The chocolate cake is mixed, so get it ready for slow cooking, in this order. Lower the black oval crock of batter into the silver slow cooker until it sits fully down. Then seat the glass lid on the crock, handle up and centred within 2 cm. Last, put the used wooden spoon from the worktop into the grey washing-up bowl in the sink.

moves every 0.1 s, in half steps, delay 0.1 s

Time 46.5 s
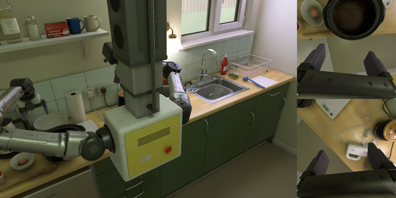C528 R442643583469595501498499600094e532630578 L350649488505599515594490533094e352612400

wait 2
L496502496500498502500
L487502491502496502500
L481504486502494504500e502508482
L474508480505492506500e504510476
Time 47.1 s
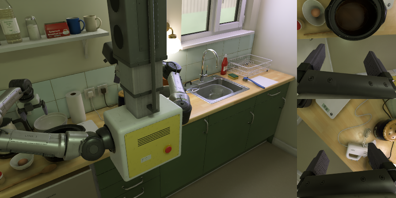C528 R442643583469595501498499600094e532630578 L347649486502599517593492536094e353614398

L468512475505488506500e503518470
L463516471507486505500e503526466
L461518469507486507500e503530466
L459524470507486507500e503534464
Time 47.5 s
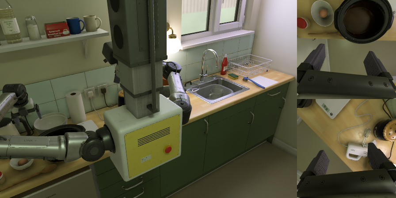C528 R442643583469595501498499600094e532630578 L338653479496598522589494545094e353619391

L459528471507486507500e501540466
L462532475509488507500e501546468
L466538479509488507500e500552472
L471542487509490507500e498554478
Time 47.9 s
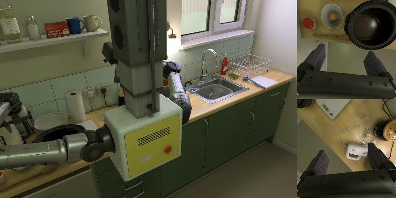C528 R442642583469595501498499600094e532630578 L330661474488596527585495553094e353629384

L474542496509492507500e495556488
L480542504509494505500e493558495
L485542513509496505500e492554501
L490538523509498507500e489550509
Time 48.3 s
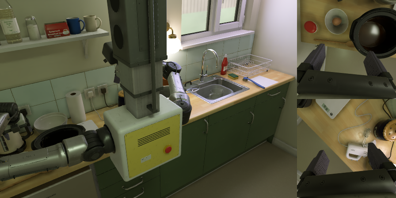C528 R442642583469595501498499600094e532630578 L326670476483593533583495556094e352641382

L497534530509500507500
L501530534507502507500e489546517
Re502498500 L503526536507504507500e488538523
L506520540507504507500e488530523
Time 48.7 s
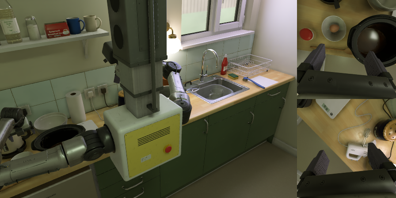C528 R442643583469595501498499600094e532629578 L327676484479590538584497554094e350651386

L508514539507504507500e488526527
L509510535505504508500e490520525
L509508529505504506500e494518519
L506506524504504504500e495512514
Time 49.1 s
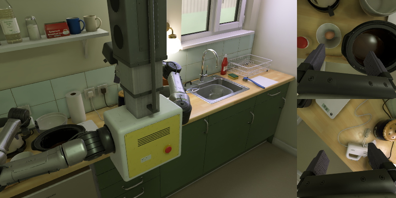C528 R442642583469595501498499600094e532629578 L328678491476587542586499551094e348656392

L504504518502504504500e495504514
L503500510
hold
hold
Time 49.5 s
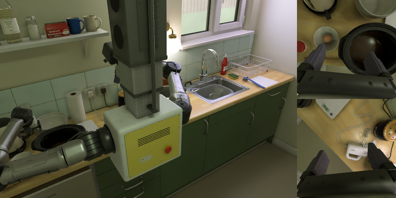C528 R442642583469595501498499600094e532629578 L329678493475587543587500550094e347657394

hold
R491506491500506502489 L500502500500500500489
R478514478500514502500
R458526460502526504500 L500506500
R439536441505538508500 L498508500
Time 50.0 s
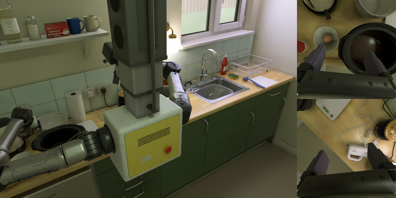C528 R439644580468595503505498600084e529630578 L329679493475587543587500550094e347657393

R427546428505546510500 L498512498
R423548423505548510500 L500514498
R420548419505550510500 L500518500
R420548419505552510500 L500522500
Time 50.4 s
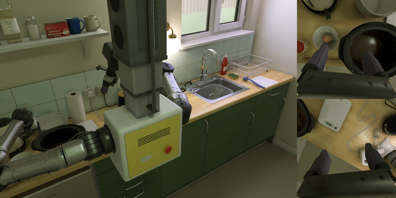C528 R423654564466592518539496592083e513629576 L329682493475587543587500550083e347657393

R423550421503552510500 L500524500
R423550421503550512500 L500524498
R425554422505548510500 L500524500
R427562424505544508500 L500522500
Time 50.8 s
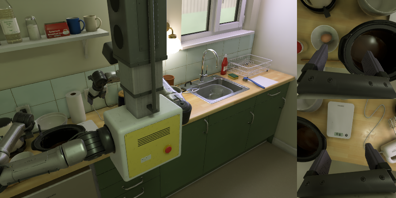C528 R406665547469589534570497571083e490631567 L329687493475587543587500550083e348657392

R433570430503534508500 L500518500
R442576439503524506500 L500516500
R451578448500516504500 L500514500
R458576456500510502500 L500510500
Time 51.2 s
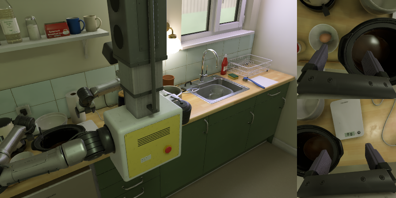C528 R391683531475587543586500552083e472639555 L329691493475587543587500550083e348658392

R471558468 L500506500
R484536481 L500504500
R493516495
R498506498
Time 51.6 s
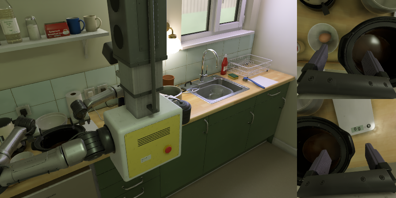C528 R387692526475587543587500550083e467644550 L329692493475587543587500550083e348658391

hold
hold
R499508506 L500508504500498500500
R495518510500498502500 L499520506
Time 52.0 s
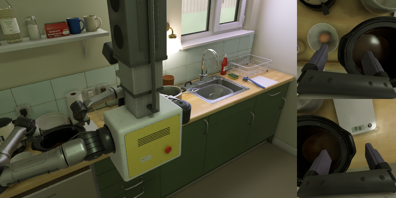C528 R386694527475587543586500550083e467645551 L329693493475587543586500551083e348658392

R491530515 L497534510500496500500
R491540517500496500500 L495542510
R493546513 L497546508
R497546506 L498544504
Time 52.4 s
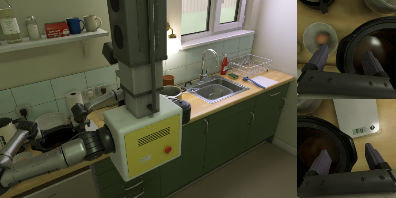C528 R385701530474587543585500552083e467649551 L328701495474587543585500552083e347662394

R498536502 L498536502
R498526502 L498526502
R498514502
L500504500
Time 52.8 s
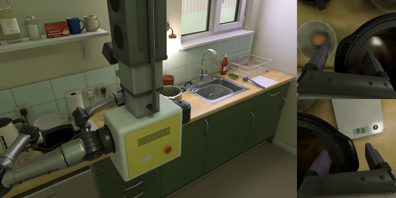C528 R384707530474587543585500552083e466653551 L327707495474587543585500552083e348664394

hold
R500498500500500500460 L500500500500500500460
R500500500500500500460 L500500500500500500460
R500500500500500500460 L500500500500500500460
hold
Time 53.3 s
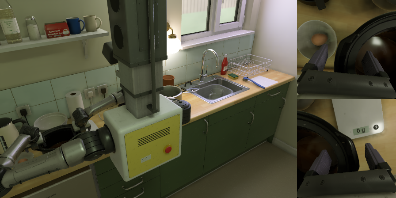C528 R384707530474587543585500552073e466653550 L327707495474587543585500552080e348664394

R500500500500500500460 L500500500500500500460
R500500500500500500460 L500500500500500500460
R502500500500500500460 L500500500500500500460
R502500504500502500490 L498500500500498500460
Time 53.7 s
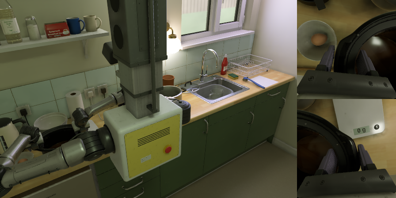C528 R384707530472586542584501554051e467653551 L328707496474587543586500551052e348664394

R502500504500504498490 L498500498500498500490
R502502504502506498490 L498500498498496502490
R502502504502508496490 L498500498498494502490
R502502504502508496500
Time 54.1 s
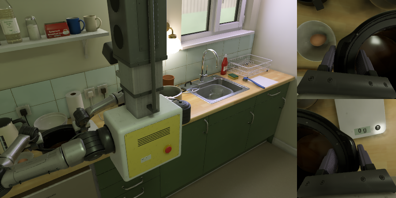C528 R384707530471586541584502555050e467653551 L328707496476586545587498549050e348663394

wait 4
R502492504 L498492500
R502480504 L498480500
R500456504 L496456500
R499428506 L492426503
